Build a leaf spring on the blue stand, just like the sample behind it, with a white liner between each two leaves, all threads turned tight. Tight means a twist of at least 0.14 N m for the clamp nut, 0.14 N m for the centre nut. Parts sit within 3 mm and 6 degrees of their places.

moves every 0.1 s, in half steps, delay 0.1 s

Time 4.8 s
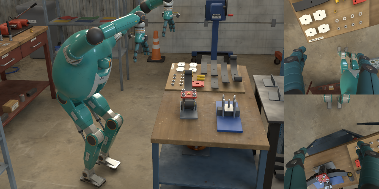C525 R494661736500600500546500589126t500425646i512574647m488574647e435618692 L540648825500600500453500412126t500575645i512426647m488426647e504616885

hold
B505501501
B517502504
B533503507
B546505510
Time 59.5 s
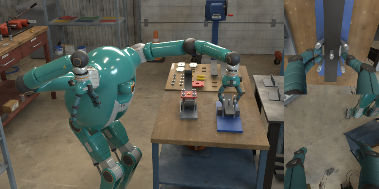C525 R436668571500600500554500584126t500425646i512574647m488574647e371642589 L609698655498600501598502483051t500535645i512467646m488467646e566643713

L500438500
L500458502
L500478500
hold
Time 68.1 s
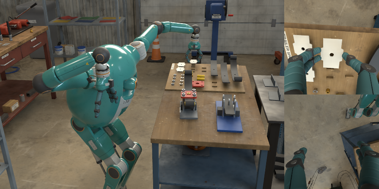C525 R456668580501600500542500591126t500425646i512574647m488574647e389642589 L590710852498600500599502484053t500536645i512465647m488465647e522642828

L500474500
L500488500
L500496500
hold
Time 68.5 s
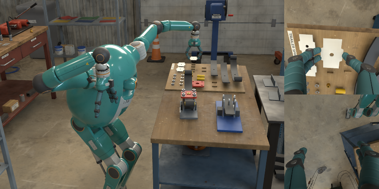C525 R456668580500600500541500591126t500425646i512574647m488574647e389642589 L590705852498600500599502484053t500536645i512465647m488465647e521642828

hold
B500500499
B500500489
B500500473
B500500455
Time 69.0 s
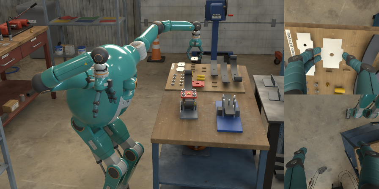C525 R453668580500600500544500590126t500425646i512574647m488574647e388642589 L593705848498600500598502482053t500536645i512465647m488465647e522642827

B500499444
B500499440
B500500444
B500500455
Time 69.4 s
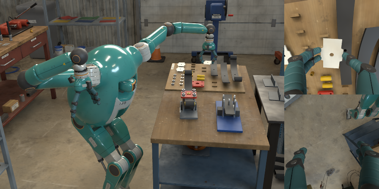C525 R431668580501600500558500581126t500425646i512574647m488574647e369642599 L614705821498600501594502465053t500536645i512465647m488465647e539642813

B500500472
B500500489
hold
hold
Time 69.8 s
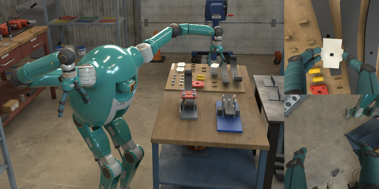C525 R421668581501600500564500577126t500425646i512574647m488574647e359642607 L621705809498600501591502459053t500536645i512465647m488465647e548642804

hold
hold
L498494471500498500500
L496488441
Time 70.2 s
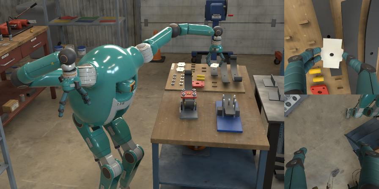C525 R422668581500600500564500577126t500425646i512574647m488574647e359642607 L621705808498600501591502459053t500536645i512465647m488465647e548642804

L494484410500496500500
L492480388500494500500
L493478375498494501500
L493478369498494501500
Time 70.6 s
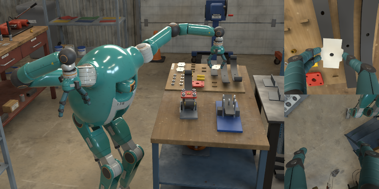C525 R421668581500600500564500577126t500425646i512574647m488574647e359642607 L619701788498600501593502462053t500536645i512465647m488465647e548641804

L491478370498494501500
L491478370498494501500
L491478370498492501500
L491478370500492500500
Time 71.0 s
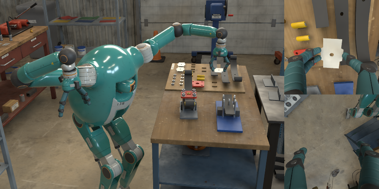C525 R421668581500600500564500577126t500425646i512574647m488574647e359642607 L617696759498600501594502467053t500536645i512465647m488465647e553640798

L491480370500494500500
L491480370498494501500e545488431
L491480370498494501500e543484424
L490478368498494501500e541484416
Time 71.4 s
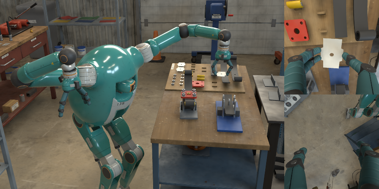C525 R422668581500600500564500577126t500425646i512574647m488574647e359642607 L615691731498600501596502472053t500536645i512465647m488465647e563638785

L488484368500494500500e539488408
L491484370500494500500e532488404
L491484370498494501500e526488397
L491486370498494501500
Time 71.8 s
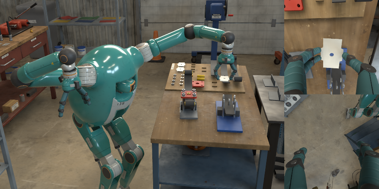C525 R421668581500600500564500577126t500425646i512574647m488574647e359642607 L613687702498600501597502476053t500536645i512465647m488465647e571635765

L491490370499494498500
L491492372499494498500
L491496378499494498500
L490502391499494498500
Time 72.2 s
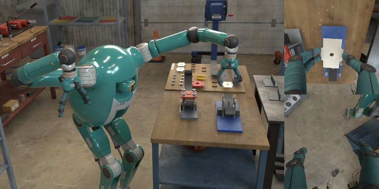C525 R421668581500600500564500577126t500425646i512574647m488574647e359642607 L611685674498600501598502481053t500536645i512465647m488465647e574634740

L492510411
L496516433498498501500
L497520459498498501500
L499522482
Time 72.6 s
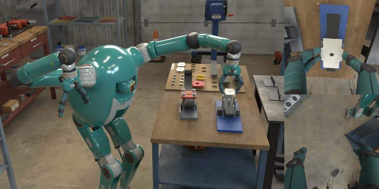C525 R421668581500600500564500577126t500425646i512574647m488574647e359642607 L610687656497600500599503483053t500536645i512465647m488465647e572637719

L501514496499500498500
hold
hold
hold
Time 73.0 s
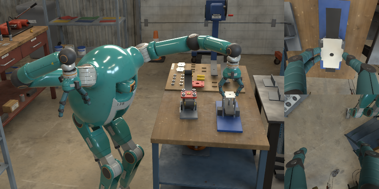C525 R421668581500600500564500577126t500425646i512574647m488574647e359642607 L610690655498600500599502484053t500536645i512465647m488465647e571638717

L500500500
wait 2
L500500500502500501500
L500502500507500502500
L498504499507500502500
L498506499
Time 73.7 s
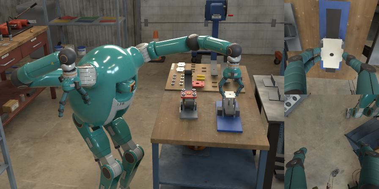C525 R421668581500600500564500577126t500425646i512574647m488574647e359642607 L610690655497600502599503484053t500536645i512465647m488465647e571639716

L500508500502500499500
L501510502
L500512500
L500512500
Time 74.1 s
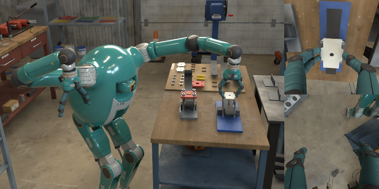C525 R421668581500600500564500577126t500425646i512574647m488574647e359642607 L609692655497600504599504484053t500536645i512465647m488465647e571639714

L500512500
L500510500
L500510500
L500510500
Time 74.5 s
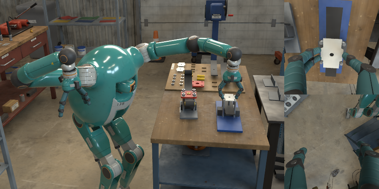C525 R421668581500600500564500577126t500425646i512574647m488574647e359642607 L609694655497600504599504484053t500536645i512465647m488465647e571641715

L501510502
L500510500
L500512500
L500512500
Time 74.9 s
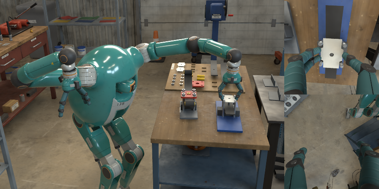C525 R421668581500600500564500577126t500425646i512574647m488574647e359642607 L609696655497600504599504484053t500536645i512465647m488465647e572641715

L500512500
L500510500
L500510500
L500510500
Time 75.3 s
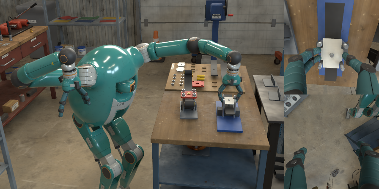C525 R421668581500600500564500577126t500425646i512574647m488574647e359642607 L609699655497600504599504484053t500536645i512465647m488465647e572643715

L500510500
L500510500
L500512500
L500512500
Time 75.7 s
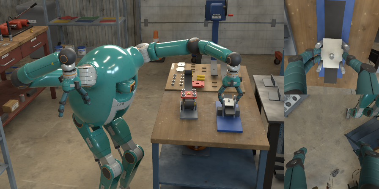C525 R421668581500600500564500577126t500425646i512574647m488574647e359642607 L609701655497600504599504484053t500536645i512465647m488465647e572644716

L500512500
L500510500
L500510500
L500510500
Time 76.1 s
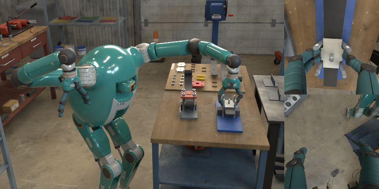C525 R421668581500600500564500577126t500425646i512574647m488574647e359642607 L609704655497600504599504484053t500536645i512465647m488465647e572645716

L500508500
L500504500
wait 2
Lt500494499i500505499m500505499
Lt500501500i500501500m500501500
Lt500502500i500498500m500499500
Lt500502500i500497500m500497500
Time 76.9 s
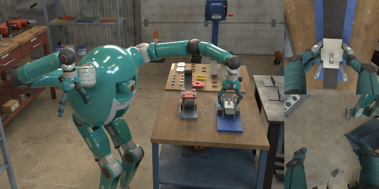C525 R421668581500600500564500577126t500425646i512574647m488574647e359642607 L609705655497600504599504484055t500537645i512465647m488465646e573645716

Lt500503500i500496500m500496500
Lt500505500i500495500m500494500
Lt500504500m500496500
hold
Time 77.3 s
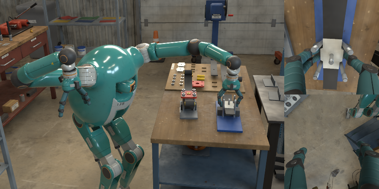C525 R421668581500600500564500577126t500425646i512574647m488574647e359642607 L609705655497600504599504484064t500541645i512460647m488460646e573646716

hold
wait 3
L500472500
L501442502
L501420518
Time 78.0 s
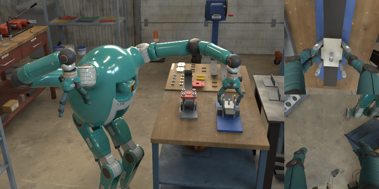C525 R422668581500600500564500577126t500425646i512574647m488574647e359642607 L610701655497600504599504484066t500542645i512459647m488459646e572645716

L502418545
L506438583e510456582
L511468613
L511486630498500501500
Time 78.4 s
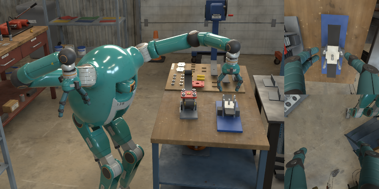C525 R421668581501600500564500577126t500425646i512574647m488574647e359642607 L610687668498600504599503484066t500542645i512459647m488459646e573636726

L511494630
L511498630
L511502630
L511504630
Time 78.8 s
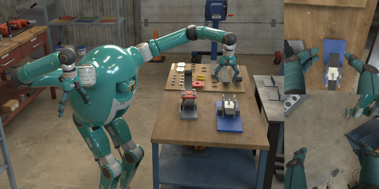C525 R421668581501600500564500577126t500425646i512574647m488574647e359642607 L613686696498600503599502484066t500542645i512459647m488459646e574634753

L509504630
L509506630
L511508630498502501500
L511510630
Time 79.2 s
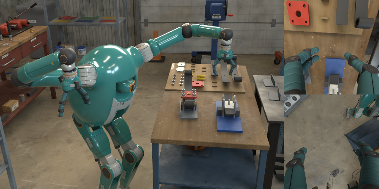C525 R421668581501600500564500577126t500425646i512574647m488574647e359642607 L615687725498600503599502483066t500542645i512459647m488459646e568636776

L511512630
L511512630
L509514630
L509516630
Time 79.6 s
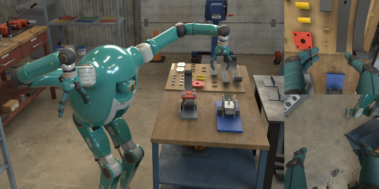C525 R421668581501600500564500577126t500425646i512574647m488574647e359642607 L617689753498600501598502483066t500542645i512459647m488459646e558639792

L511516630
L510518628e470512533
L510520628
L510522628
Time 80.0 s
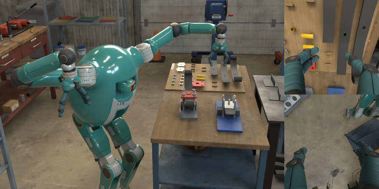C525 R421668581501600500564500577126t500425646i512574647m488574647e359642607 L620694781498600501598503483066t500542645i512459647m488459646e550640801

L509526628500500500500
L508528618
L506528604
L506528583
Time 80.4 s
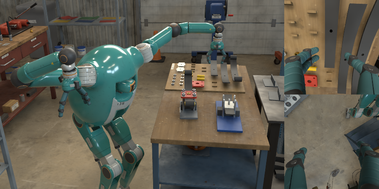C525 R421668581501600500564500577126t500425646i512574647m488574647e359642607 L622699808497600500598502483066t500542645i512459647m488459646e549641803

L505528563
L505528540
L502522522
L501512510
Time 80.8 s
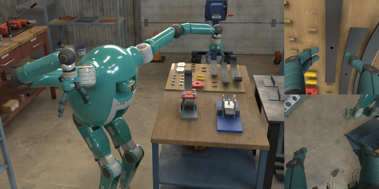C525 R421668581501600500564500577126t500425646i512574647m488574647e359642607 L623706820498600500598502483066t500542645i512459647m488459646e552642800

L501504502
hold
hold
hold
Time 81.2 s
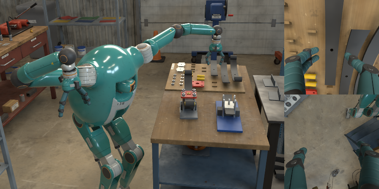C525 R421668581500600500564500577126t500425646i512574647m488574647e359642607 L623707821498600500598502483066t500542645i512459647m488459646e553642800

L501520496501498498500t500495500i500505500m500505500
L500540492
L498544494t500495500i500505500m500505500
L499540496i500502500m500502500
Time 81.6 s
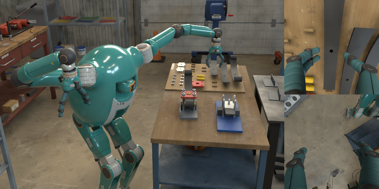C525 R421668581500600500564500577126t500425646i512574647m488574647e359642607 L623712819499600501599501484059t500538645i512463647m488463646e552642800

L499532498t500489498i500508499m500508499
L500522500t500497500i500503500m500502500
Lt500491499i500508499m500508499
L500502500t500504501i500498500m500498501
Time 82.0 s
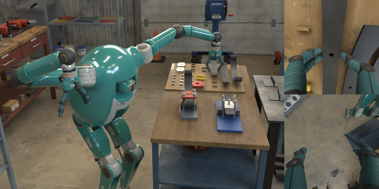C525 R421668581500600500564500577126t500425646i512574647m488574647e359642607 L622718819499600501599501484047t500532645i512468646m488468646e553643800

hold
Lt500506501
Lt500503500
hold
hold
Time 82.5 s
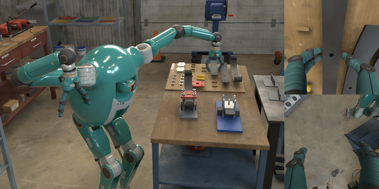C525 R421668581500600500564500577126t500425646i512574647m488574647e359642607 L622718819499600501599501484052t500535645i512466646m488466647e553643800

Lt500496500i500504500m500505499
Lt500495500i500505500
Lm500505500
Lt500495500i500505500m500504500
Lt500495500i500499500m500499500
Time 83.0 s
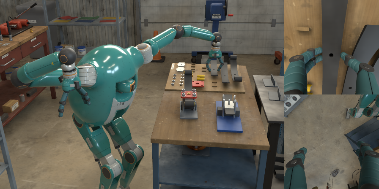C525 R421668581500600500564500577126t500425646i512574647m488574647e359642607 L622718819499600501599501484044t500531645i512470646m488470646e553643800

Lt500499500i500501500m500501500
Lt500489497i500509498m500509498
Lt500479492i500518495m500519495
Lt500472489i500523493m500524493
hold
Lt500472489i500523493m500524493
Lm500523493
hold
L500498500
L500488500
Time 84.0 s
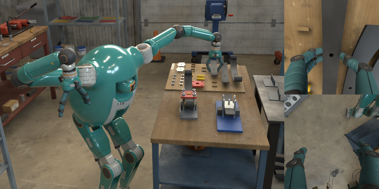C525 R421668581500600500564500577126t500425646i512574647m488574647e359642607 L622718819499600501599501484039t500527645i512472646m488472646e553643800

L499478498
L500462492
L499452480
L498448447
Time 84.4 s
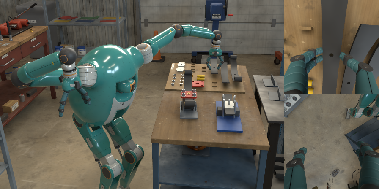C525 R422668581500600500564500577126t500425646i512574647m488574647e359642607 L622713818499600501599501484039t500528645i512472646m488472646e552642801

L494456417
L493464400
L493470398498500501500e495502505
L493472398
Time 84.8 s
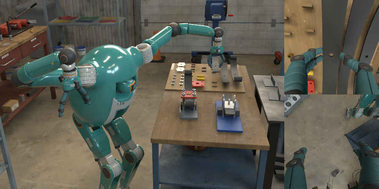C525 R422668581500600500564500577126t500425646i512574647m488574647e359642607 L621705800499600501599501484039t500528645i512472646m488472646e548640804

L493474398
L493476398
L493476398
L492476396
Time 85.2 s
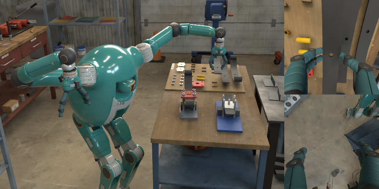C525 R422668581500600500564500577126t500425646i512574647m488574647e359642607 L620700778499600501599501484039t500528645i512472646m488472646e549640802

L492476396
L492478396
L493478398
L493478398
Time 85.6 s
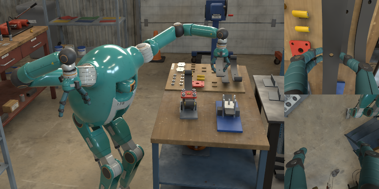C525 R422668581500600500564500577126t500425646i512574647m488574647e359642607 L618696756499600501599501484039t500528645i512472646m488472646e555639796

L492478396
L490480397
L490480397498500501500
L493480398e531488440
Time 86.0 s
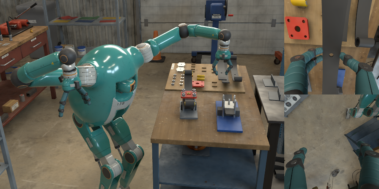C525 R422668581500600500564500577126t500425646i512574647m488574647e359642607 L616692734498600501599502483039t500528645i512472646m488472646e563638786

L493482398
L492482396
L490484397
L493484398
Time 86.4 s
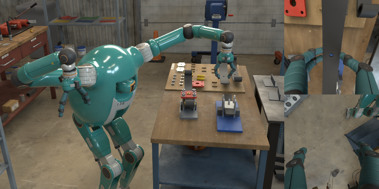C525 R422668581500600500564500577126t500425646i512574647m488574647e359642607 L614689711498600501599502484039t500528645i512472646m488472646e570636772

L493484398499500498500
L490486397e514492415
L490488397e508490411
L493488398e504494408
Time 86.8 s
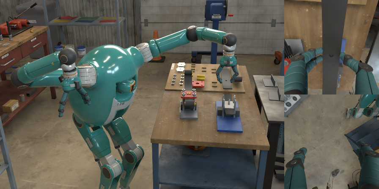C525 R422668581500600500564500577126t500425646i512574647m488574647e359642607 L613686689499600501599502484039t500528645i512472646m488472646e574635754

L493490398e498496403
L491496401
L490500405
L492506419
